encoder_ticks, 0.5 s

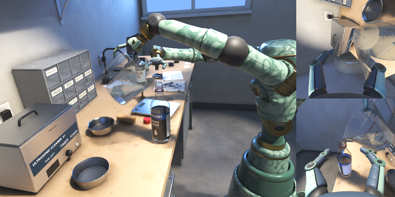R joints 100 -15 -45 7 128 -82 10, 516 155 277, -17 98 -12, 98 18 0, 52, tips 0 -32 96, 0 31 97. L joints -48 145 67 54 -92 64 -147, 605 296 344, 74 20 -64, -62 -16 -77, 40, tips 0 29 96, 0 -22 96. Torso joints 335. Camera 312 976 519, 26 -88 -41, -96 -25 -7
3188,1880,1538,2125,3506,1118,2162,52,0,-32,96,0,31,97,1507,3696,2814,2663,997,2777,380,40,0,29,96,0,-22,96,335

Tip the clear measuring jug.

3189,1880,1538,2123,3506,1118,2162,52,0,-32,97,0,31,97,1503,3710,2818,2631,1006,2778,361,25,0,-10,77,0,22,63,335
